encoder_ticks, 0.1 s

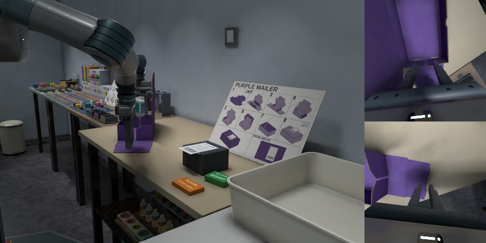R joints 67 39 -103 113 -120 68 -83, 476 -153 37, 3 9 -100, -27 -96 -10, 24. L joints 76 39 -103 98 75 -70 -43, 589 222 83, 1 0 -100, -96 27 -1, 55. Torso joints 820. Base. Camera 312 -1297 386, 31 92 -22, 95 -32 0
2805,2494,875,3339,686,2817,1102,24,2911,2493,881,3158,2899,1250,1559,55,820,0,0,2048

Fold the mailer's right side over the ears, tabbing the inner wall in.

2784,2478,870,3305,672,2799,1094,24,2900,2488,877,3143,2900,1260,1548,57,819,0,0,2048
